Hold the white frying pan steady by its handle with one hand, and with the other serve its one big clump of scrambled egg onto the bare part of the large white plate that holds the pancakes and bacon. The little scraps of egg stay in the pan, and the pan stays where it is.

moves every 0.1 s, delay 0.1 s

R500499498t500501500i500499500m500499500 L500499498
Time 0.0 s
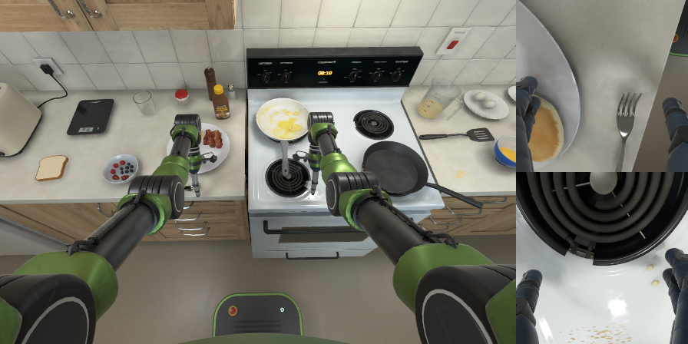C559 R560718375500600500499500600126t500425646i512574647m488574647e561631311 L450718373500600500501500400126t500575645i512426647m488426647e451631309

R498496504502501502500t500509500i500491500m500491500 L502496503501498499500
R495493512505504504500t500512500i500488500m500488500 L504492511503495497500
R491489520508507508500t500511499i500489499m500489499 L507486520505491495500
R488487524511511511500t500510499i500490499m500490499 L511481526506486493500
R487485523513513514500t500511500i500489500m500489500 L514477529506483491500
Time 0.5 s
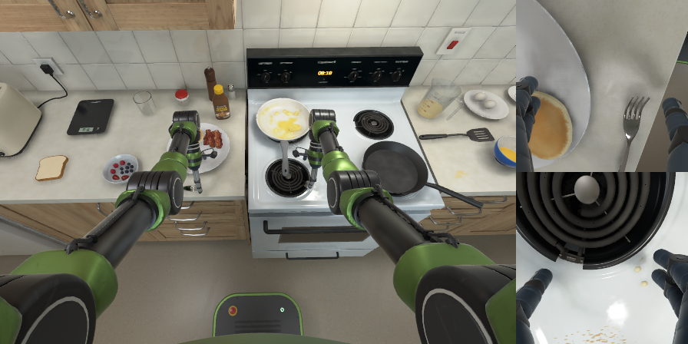C559 R558716379495600505503495600105t500438646i512560647m488560647e562631311 L451716377503600503507503400126t500575645i512426647m488426647e450629311

R487484520514514515500t500512500i500488500m500488500 L515475529507482490500
R488484513514514516500t500512500i500488500m500488500 L515474526507482490500
R488483504514514516500t500512500i500488500m500488500 L514475522507482490500
R490483495513513516500t500512500i500488500m500488500 L514476518507482490500
R491482487513513515500t500508500i500493500m500493500 L514477514507482490500
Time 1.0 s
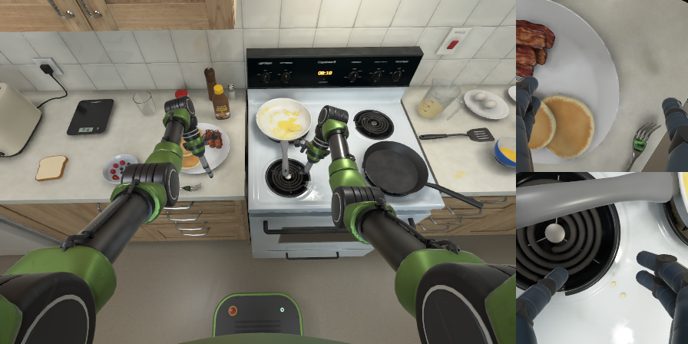C559 R553709386477593528527479594066t500458645i512541647m488541647e565639301 L458706389514598515534509407126t500575645i512426647m488426647e448627313

R492483480512512515500t500510499i500492500m500492500 L514478509507482490500
R493484475511512515500t500503500i500496500m500496500 L513478505507483490500
R493485472511512515500t500509499i500493499m500493499 L513479501507483490500
R493487470511512515500t500520495i500484497m500484497 L512480499507483490500
R493488470511512515500t500506499i500495499m500495499 L512481497507483490500
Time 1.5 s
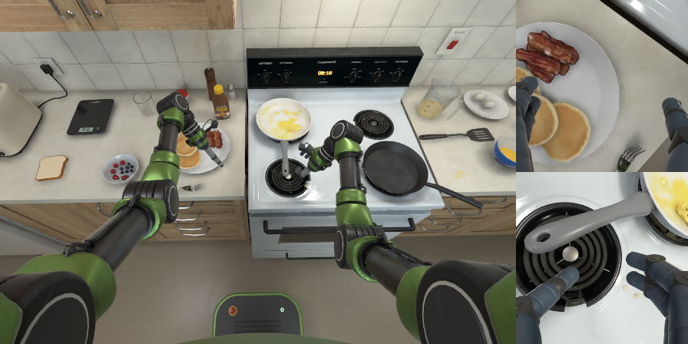C559 R549703378466582546547472584039t500473644i512529646m488529646e566651280 L463697393522593528557511418126t500575645i512426647m488426647e447635305

R493489471511512515500t500493502i500504501m500504501 L512482496507483490500
R492489473511512515500t500488503 L512483496507483490500
R492490476511512515500 L513484497507483490500
R491491478511512515500 L513485498507483490500
R491492481511512515500 L513486500507483490500
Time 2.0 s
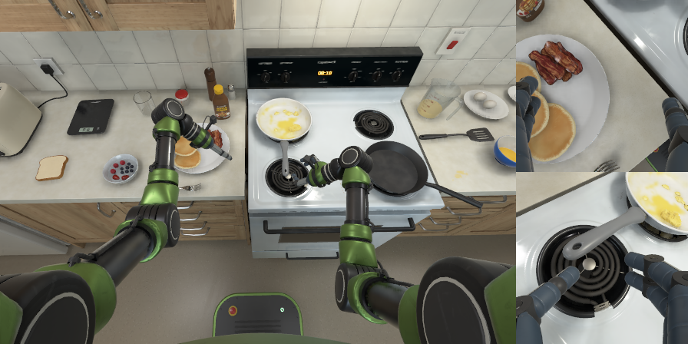C559 R546699369461568562563472572049t500467645i512532646m488532646e565656264 L468691393525588541574510433126t500575645i512426647m488426647e447642296

R491493483510512515500 L514486502507483490500
R490494484511512515500 L514487503507483490500
R490495486511512515500 L514488505507483490500
R490496487511512515500 L514490506507483490500
R490496489511513515500 L514490507508483490500
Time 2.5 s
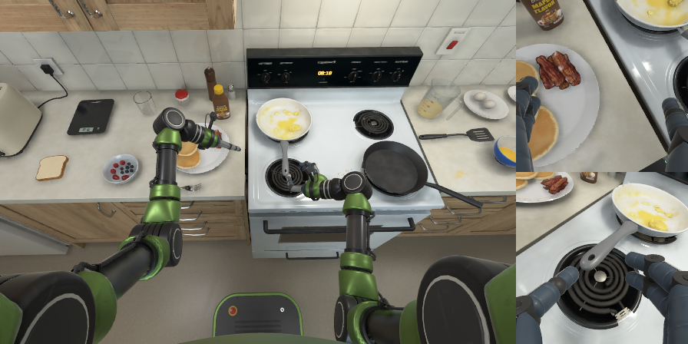C559 R542696364460548578581478555050t500466646i512533646m488533646e562658245 L474686395525579555589503455126t500575645i512426647m488426647e449648286

R489497490511513515500 L514491508508483490500
R489497491511513515500 L514491509508482490500
R489498491511512515500 L514492510508482490500
R489498492511513515500 L513494509507483490500
R489499492511513515500 L511495507506486492500
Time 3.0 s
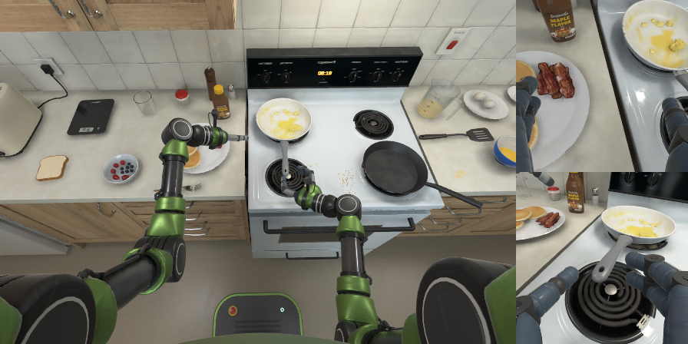C559 R538695361466530589591487539050t500466646i512533646m488533646e560658235 L479683399520571567597495475126t500575645i512426647m488426647e451651280

R489500493510512514500 L508497505504490494500
R491501494508510512500
R494502496506507508500
hold
R499501498502502502500
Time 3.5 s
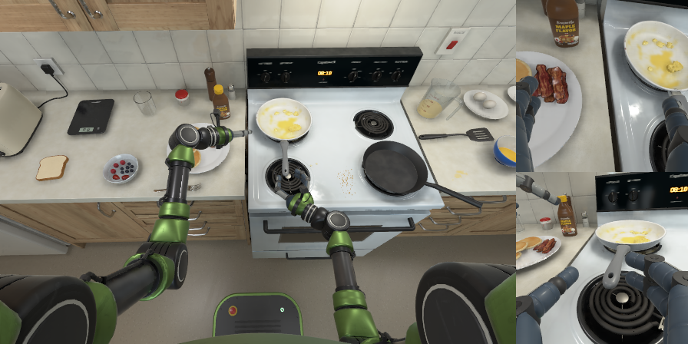C559 R535695360476515596597499525050t500466646i512533646m488533646e561657229 L481682401517567572598490486126t500575645i512426647m488426647e452652277

hold
hold
R500499499
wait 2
R500499499
L500498498
R500498498
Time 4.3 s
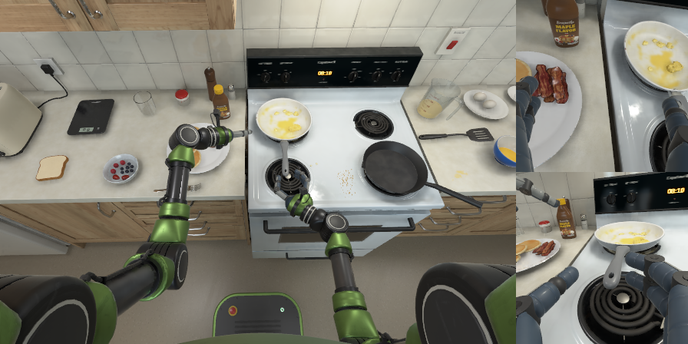C559 R535695359477514596597500524050t500466646i512533646m488533646e561657229 L481682401517567572598490486126t500575645i512426647m488426647e452652277

hold
hold
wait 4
Re500503500 Le500503501
R500499499
Re500509498 Le500509501
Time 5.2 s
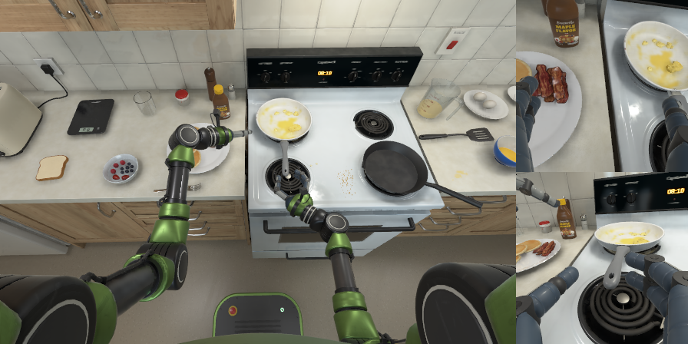C559 R535694359477514596597500524050t500466646i512533646m488533646e561657228 L481681401517567572598490486126t500575645i512426647m488426647e452653277

Re500511497 L500498499e500511501
Re500513497 Le500513502
Re500514496 Le500514502
Re500515496 Le500515503
Re500518496 Le500517503
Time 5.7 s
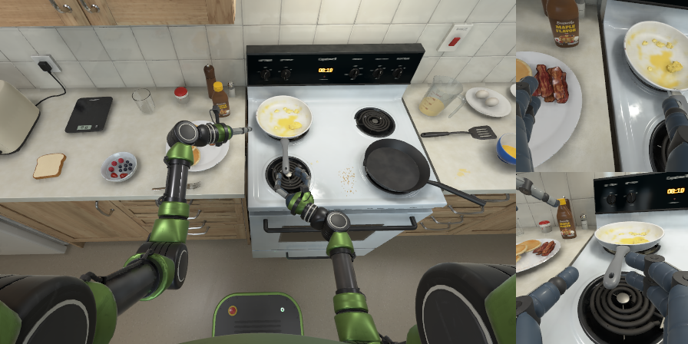C559 R535690359477514596597500524050t500466646i512533646m488533646e561657227 L481677401517567572598490486126t500575645i512426647m488426647e452652277

Re500519496 Le500519504
Re500521496 Le500520504
R500498499e500523496 Le500522505
Re500524496 Le500523506
Re500526496 Le500524507
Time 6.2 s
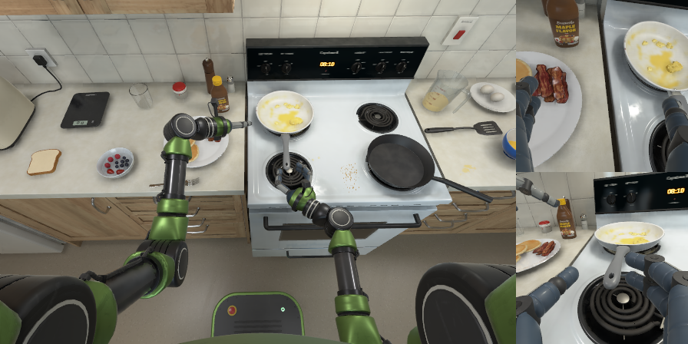C559 R535682359477514596597500524050t500466646i512533646m488533646e561656225 L481669401517567572598490486126t500575645i512426647m488426647e452652278

Re500527497 Le500525507
Re500528498 Le500525508
Re500528498 Le500525509
Re500528499 Le500524509
Re500528500 Le500524510
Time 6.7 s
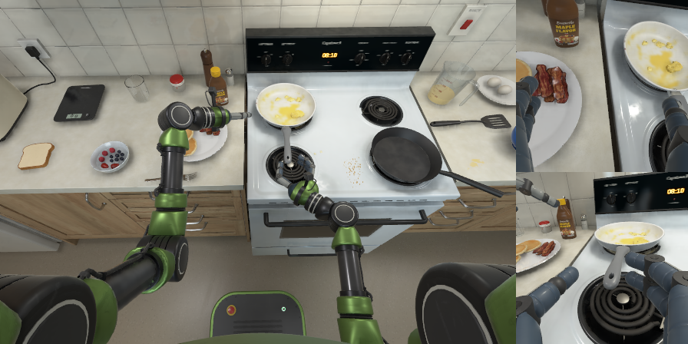C559 R535671359477514596597500524050t500466646i512533646m488533646e561656224 L481659401517567572598490486126t500575645i512426647m488426647e452651281

Re500528500 L500499499e500524510
Re500529501 Le500523511
Re500529502 Le500523511
Re500529503 Le500523512
Re500530503 Le500523512
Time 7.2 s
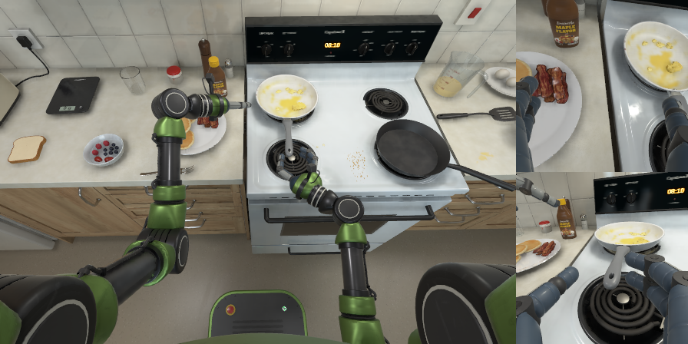C559 R535660359477514596597500524050t500466646i512533646m488533646e561656223 L481647401517567572598490486126t500575645i512426647m488426647e452649285

Re500530504 Le500523513
Re500530505 Le500522513
Re500530506 Le500521513
Re500530507 Le501520514
Re500530508 Le501520514
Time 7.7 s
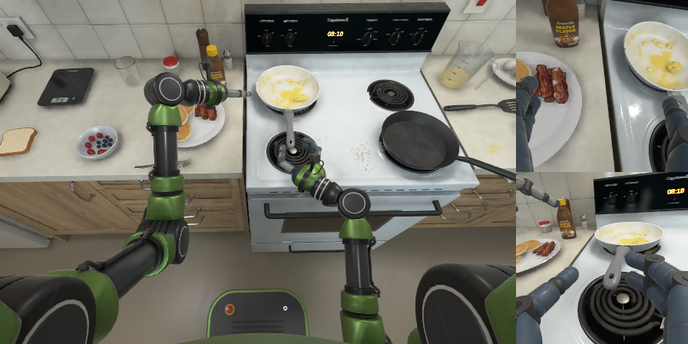C559 R535649359477514596597500524050t500466646i512533646m488533646e561656225 L481636401517567572598490486126t500575645i512426647m488426647e453646290

Re500530508 Le501520514
R500500499e500530509 Le501519514
Re501530510 Le501519514
Re501530511 Le501518515
Re501530512 L500500499e501518515
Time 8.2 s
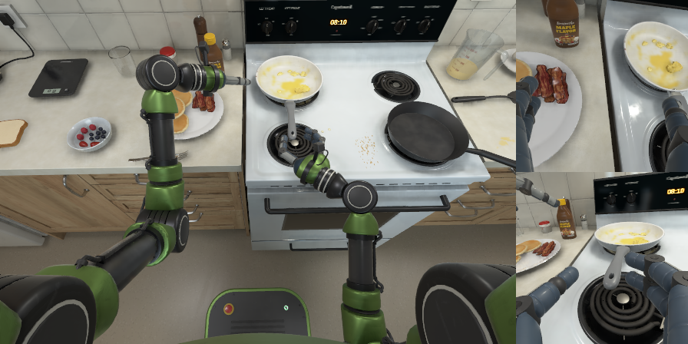C559 R535638359477514596597500524050t500466646i512533646m488533646e561657227 L481625401517567572598490486126t500575645i512426647m488426647e453643296

Re501529512 Le501517514
Re501525512 Le501515513
Re500522511 Le500512511
R500500499e500518509 Le500510509
Re500515508 L500500499e500508507
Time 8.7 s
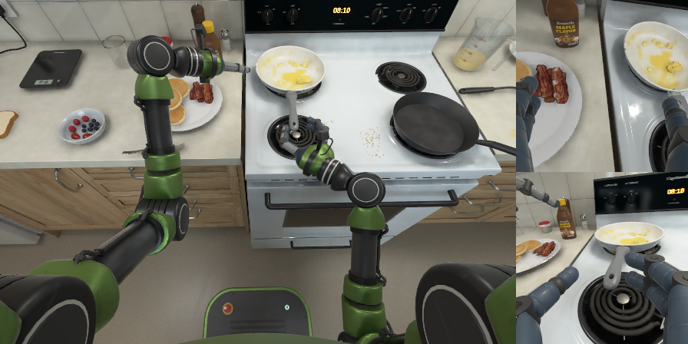C559 R535627359477514596597500524050t500466646i512533646m488533646e561658232 L481614401517567572598490486126t500575645i512426647m488426647e453639302

Re500513507 Le500507506
hold
Re500508505 Le500505504
hold
hold
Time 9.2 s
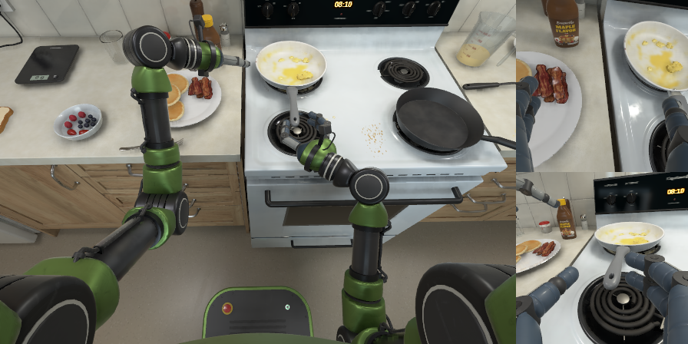C559 R535623359476514596597500524050t500466646i512533646m488533646e561658234 L481611401517567572598490486126t500575645i512426647m488426647e453637303

hold
hold
R501504501501501501500 L509500504500498502500
R502508505503501501500 L520500511500496504500
R503515510505501501500 L538501521500494508500
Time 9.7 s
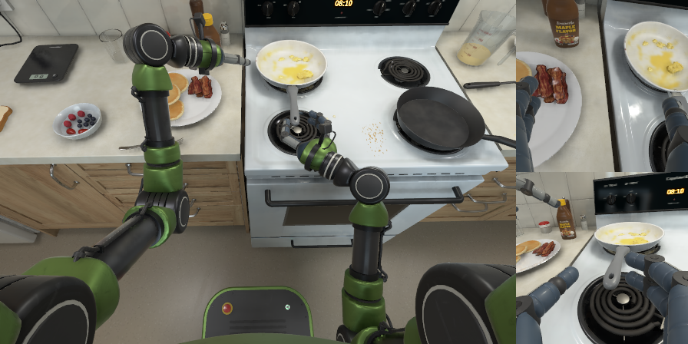C559 R535623360477513596597500523050t500466646i512533646m488533646e562658235 L482610402516567572599490487126t500575645i512426647m488426647e453637304

R504519515507502502500 L553502528499492511500
R504521518508502502500 L562503533499490513500
R503521520507502502500 L566504535499489513500
R501519522505501501500 L566506535500489513500
R499516523 L566509535500490513500
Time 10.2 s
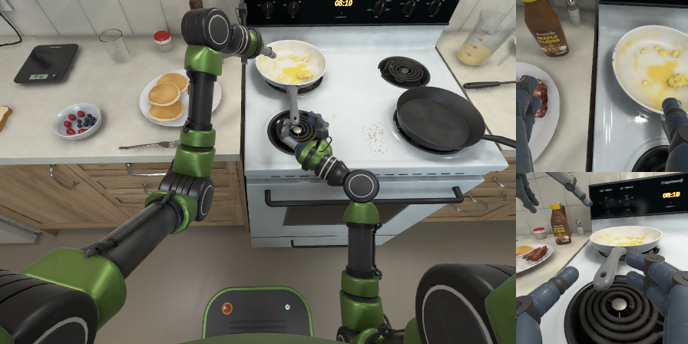C559 R536630366479504598598500521050t500466646i512533646m488533646e561658234 L502612414497570572600505499126t500575645i512426647m488426647e467629310

R498513522502500500500 L565514535500490513500
R497510520 L563520534499490513500
R496508517 L560525533500491512500
R496505514 L557529531500492511500
R496504511 L549528526500493510500
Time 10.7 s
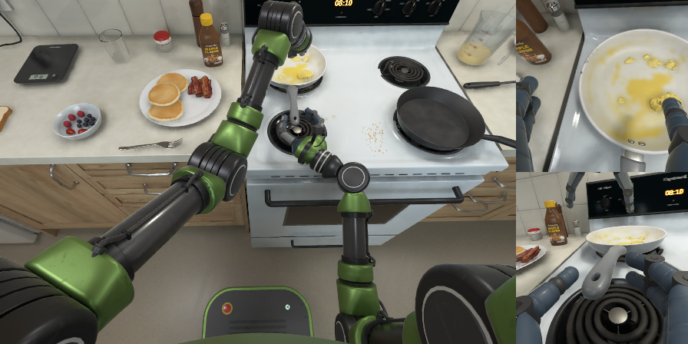C559 R535635375479502598598500521050t500466646i512533646m488533646e561658240 L527619428475568569597522512126t500575645i512426647m488426647e486614316

R496502508 L539524520500494508500
R497501505 L525516512
L513509505
hold
hold
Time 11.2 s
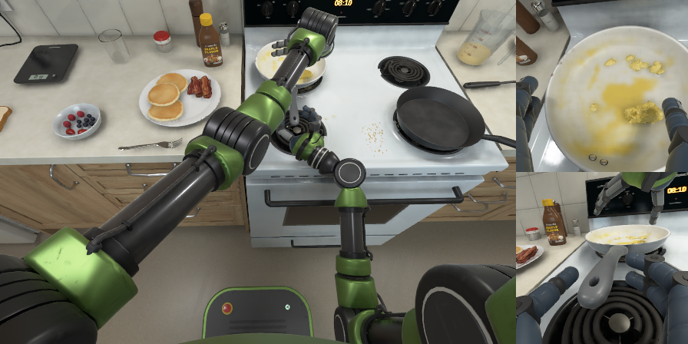C559 R534636377479502598598500521050t500466646i512533646m488533646e561658243 L539627435465566567593531518126t500575645i512426647m488426647e497594320

L499499499500500500500
hold
hold
L499500498
hold
hold
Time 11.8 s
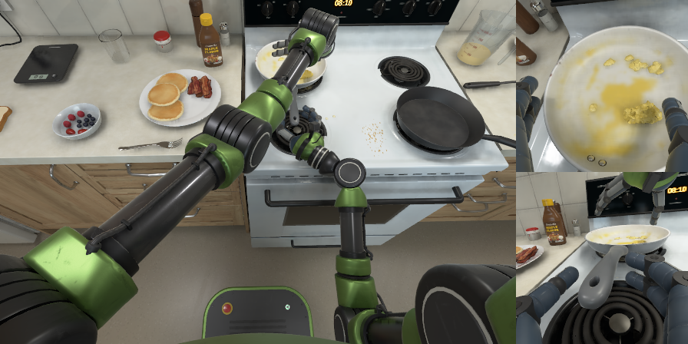C559 R534636378479502598598500521050t500466646i512533646m488533646e561658243 L539627435465566567593531518126t500575645i512426647m488426647e498592320

hold
R498499499 L497499497
hold
hold
hold
hold
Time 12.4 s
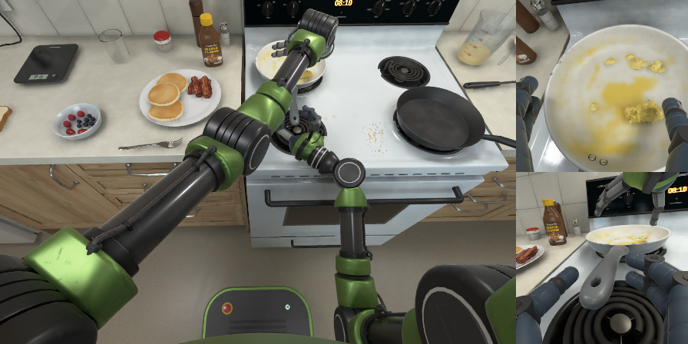C559 R534636378479502598598500521050t500466646i512533646m488533646e562658243 L539627434465566567593531518126t500575645i512426647m488426647e498594320

Rt500502500i500498500m500498500 L496501500500502498500
Rt500505500i500495500m500495500 L493503502499505496500
Rt500505500 L488509504498508493500
Rt500505500i500495500m500495500 L486514505497510491500
Rt500505500i500495500m500495500 L485520505497510490500
Rt500505500i500495500m500495500 L488522504497509491500
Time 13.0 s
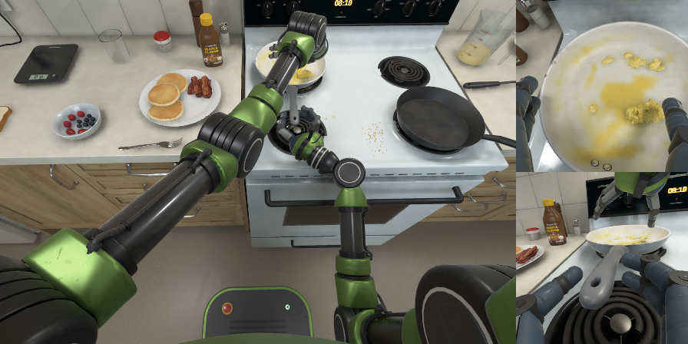C559 R534636378479502598598500521038t500472646i512527646m488527646e562658243 L536630436475570567596524510126t500575645i512426647m488426647e492600321

Rt500505500i500495500m500495500 L491523503498507494500
Rt500505500i500495500m500495500 L494523501499504496500
Rt500505500i500495500m500495500 L497522500
Rt500505500i500495500m500495500 L498520499500501499500
Rt500505500i500495500m500495500 L499517499
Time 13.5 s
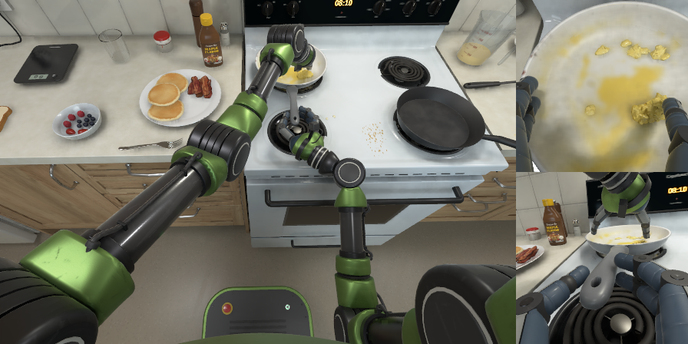C559 R534636378479502598598500521023t500480646i512520646m488520647e562658243 L534640437485573567598518502126t500575645i512426647m488426647e488603321

Rt500501500i500495500m500500499 L498513498500500501500
Ri500495500m500501500 L498505496500498505500
Ri500495500 L497499494501495510500
Ri500495500 L496495491501492515500
Ri500495500 L495493488502489517500
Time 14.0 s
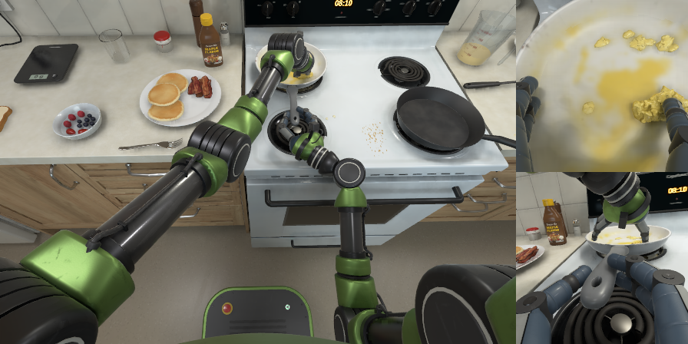C559 R534636378479502598598500521019t500481646i512513647m488520647e562658243 L534643437482572567598521504126t500576645i512426647m488426647e489603321

Ri500495500 L492493486502486516500
Ri500494500 L489494484502484513500
Ri500494500 L487498485499483505500t500498501
Rt500507498i500495498m500495499 L486502487496483497500
Rt500513495i500492495m500490497 L487505490493485490500
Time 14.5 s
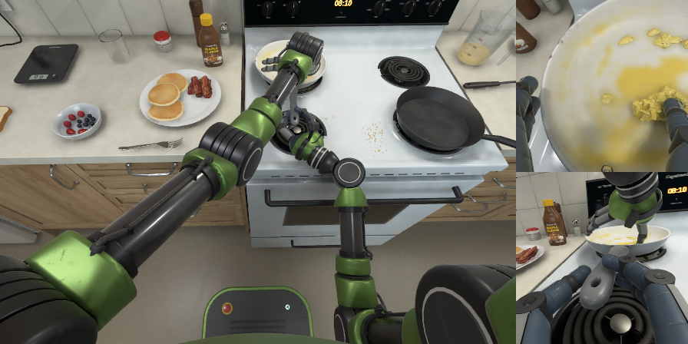C559 R534636378479502598598500521017t500480646i512508648m488520647e561658244 L531640433459565563591537521126t500576645i512426647m488426647e494602319

Rt500517493i500490494m500487496 L487506492491487486500
Rt500510496i500496498m500490497 L489507494489489483500
Ri500501500m500489496 L490508495488491482500
R499500499500500500500i500503501m500488496 L491508496488493481500
Ri500502501 L491509497488494480500
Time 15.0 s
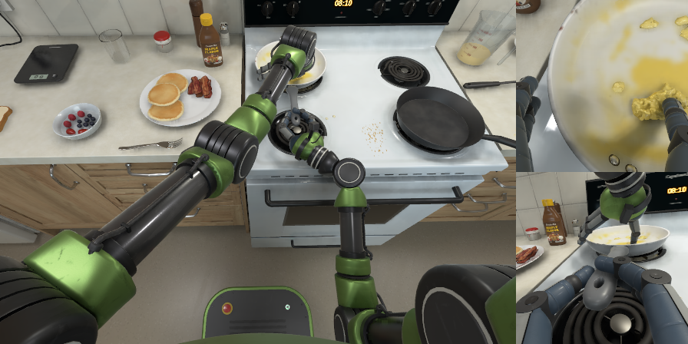C559 R534636378479502598598500521010t500484645i512501644m488520647e562658244 L527643430463579548592523533126t500575646i512426647m488426647e491602321

L492509496487494480500
L492508496487494481500
Rm500487496 L492507495488493483500
Ri500502501 L492506493488491485500
Rt500510496i500501501m500486495 L491504491489489489500
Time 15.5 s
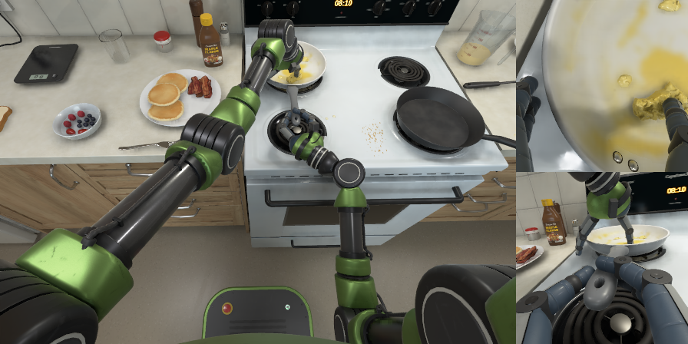C559 R534636378479502598598500521010t500484644i512502644m488520647e562658243 L525646429482593532592504539126t500576645i512426647m488426647e485600324

Rt500508497i500502501m500487495 L491502489490487493500
Rt500510496i500501501m500486495 L492501491493490496500
Rt500508497i500503501m500487495 Lt500497501
hold
hold
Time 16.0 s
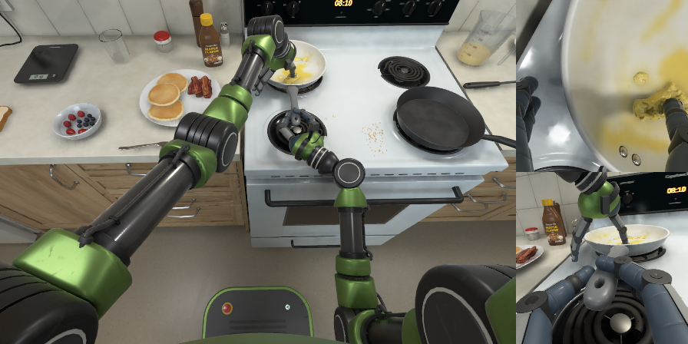C559 R534636378479502598598500521010t500485644i512502644m488520646e562658243 L522647426490597520586499551126t500576645i512426647m488426647e482601325

hold
Lt500494500i500504500m500504500
Lt500487500i500512500m500512500
Li500512500m500512500
Lt500487500i500511499m500511499
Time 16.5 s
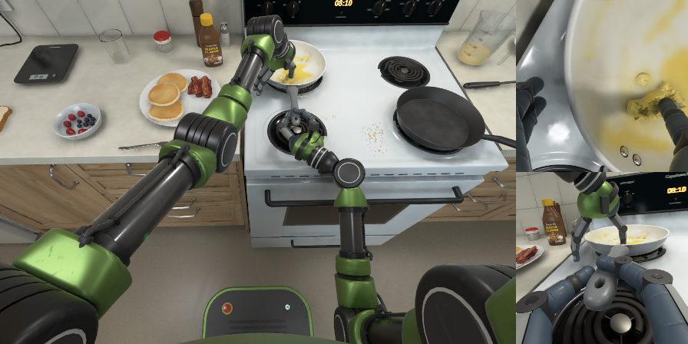C559 R534636378479502598598500521010t500485644i512503644m488521646e562658243 L522647426490598519586499551116t500568645i512435647m488435647e482601325

Lt500487501i500511500m500511500
Ri500503502m500486495 Lt500487501i500512500m500512500
Lt500487500i500512500m500512500
Lt500488500i500512500m500512500
Lt500488500i500512500m500512500
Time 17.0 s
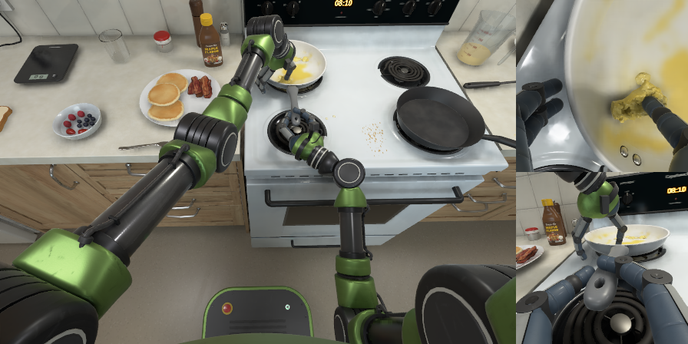C559 R534636378479502598598500521010t500485644i512503645m488521646e562658243 L522647426490598519586499551081t500550645i512452647m488452647e482601325

Lt500488500i500512500m500512500
Lt500488500i500512500m500512500
Lt500488500i500512500m500512500
Lt500488500i500511500m500511500
Lt500490500i500505500m500505500
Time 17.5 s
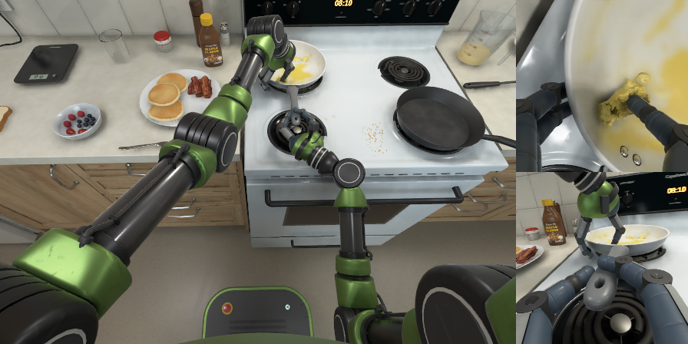C559 R534636378479502598598500521011t500485644i512504645m488521646e562658243 L522647426490598519586499551046t500533645i512470647m488470647e482601325

Lt500495500i500504500m500504500
Lt500499500
Lt500494499i500506499m500506499
Lt500489497i500510498m500510498
Lt500487496i500511497m500510497
Lt500492498i500509498m500506498
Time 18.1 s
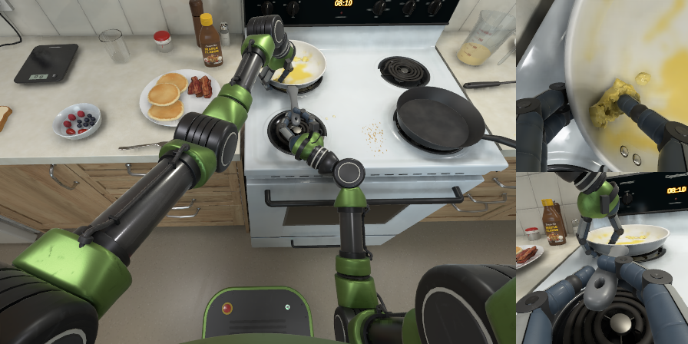C559 R534636378479502598598500521011t500485644i512504645m488521646e562658243 L522647426490598519586499551024t500520644i512478646m488481645e482601325

Lt500498501i500507499m500502500
L500500498t500502502i500505499m500499501
L500500498499500500500t500503502i500504499
Lm500499501
Lt500503501i500504499m500499501
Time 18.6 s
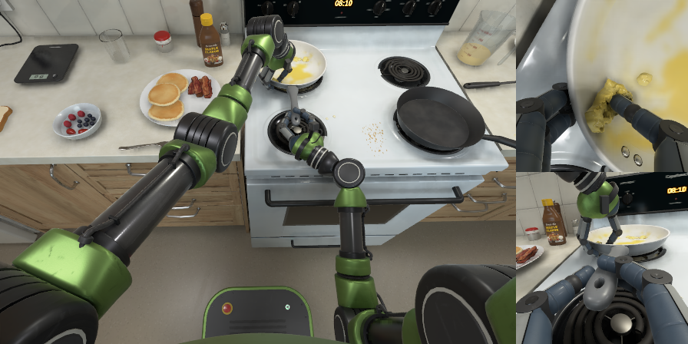C559 R534636378479502598598500521011t500485644i512504645m488520646e562658243 L522647425490598519586499551018t500517643i512479647m488484645e482601325

Lm500499501
Lt500503502i500503500m500499501
L499500497t500503502
L498500496m500499500
L496499493i500504499
L495498491m500501500
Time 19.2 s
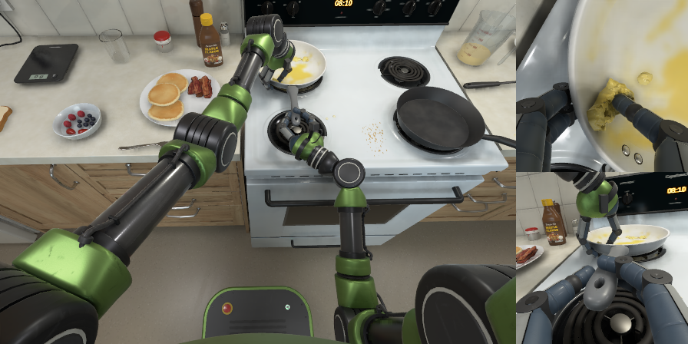C559 R534636378479502598598500521011t500485644i512504645m488520646e562658243 L522646425490598519586499552022t500520645i512479647m488482646e482601325

L495497490m500501500
L495496491
L495495491t500504500i500494500m500493500
L495494492i500494500
L495493492501500499500t500503499
